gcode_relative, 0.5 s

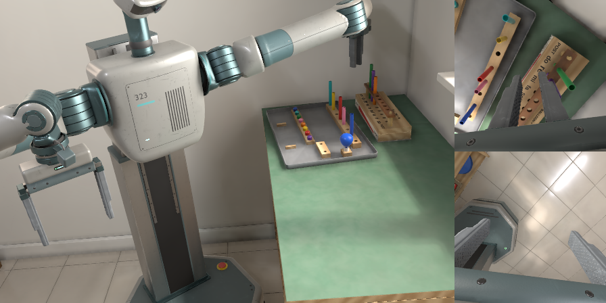R 412 -343 288, 0 0 -100, 0 -100 0, 128. L -5 900 225, 0 0 -100, -15 99 0, 27. Base. Camera 1252 -414 833, -78 42 -48, 52 84 -12

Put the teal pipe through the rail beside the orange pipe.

T2 G91 G1 X-42.3 Y-20.1 Z-5.0 A0.1 B-0.1 C19.9 S27.2
